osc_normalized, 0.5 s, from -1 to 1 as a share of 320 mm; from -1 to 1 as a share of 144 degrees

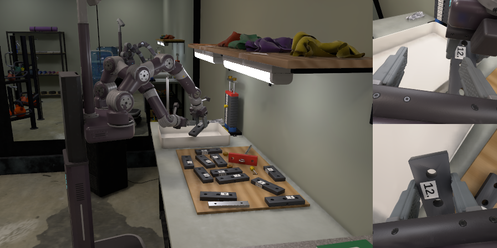R 585 -6 146, 33 20 -92, 46 -89 -3, 50. L 500 12 172, 81 54 -23, 53 -84 -12, 84. Base. Camera -260 -1709 662, 39 88 -26, 92 -40 0

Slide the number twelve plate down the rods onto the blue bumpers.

[-0.015, 0.058, 0.008, 0.003, -0.003, 0.010, 0.16, 0.126, -0.019, -0.084, -0.006, -0.048, -0.008, -0.79, 0.000, 0.000, 0.000]
